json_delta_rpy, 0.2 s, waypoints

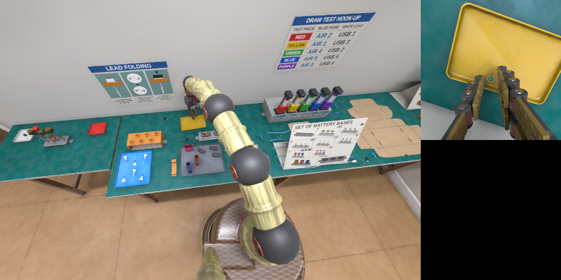R 775 316 49, 0 0 -100, -53 85 0, 21. Base. Camera 49 196 930, 51 0 -86, 1 -100 0

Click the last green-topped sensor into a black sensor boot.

{"arm": {"position": {"x": -0.3, "y": 0.2, "z": -19.5}}, "base": {"forward": 0.2, "left": 0.2, "turn_left": 0.0}}
